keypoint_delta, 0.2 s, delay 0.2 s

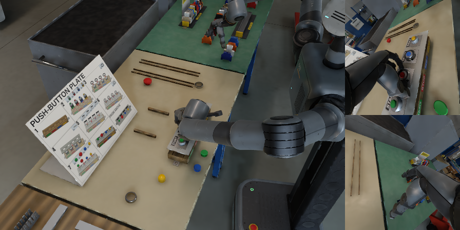R 213 839 1363, 0 100 0, -45 0 89, 96, tips 17 -13 122, 29 106 123, 6 107 125, -18 107 121. L 55 923 851, 0 100 0, 35 0 -94, 22, tips 17 -18 108, 26 -69 109, 6 -43 74, -13 -41 66. Base. Camera 991, 0 71 71, 100 0 0

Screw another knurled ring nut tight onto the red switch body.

R500500500 L500501503480500516526499484t500488497i499509496m500500496r500500496 B500500500
